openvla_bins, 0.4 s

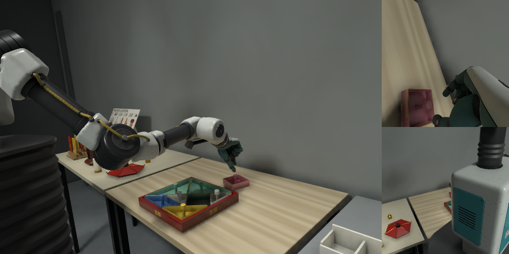R 163 145 966, 45 86 22, 21 -34 91, 22, tips 15 21 124, 15 72 126, 6 43 74, -10 41 66, -22 40 59. Base. Camera 408, -9 -98 -17

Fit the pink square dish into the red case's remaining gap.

130 132 132 128 130 126 58 128 128 128 128 128 128 128 128 128 128 127 129 128 127 128 128 128 128
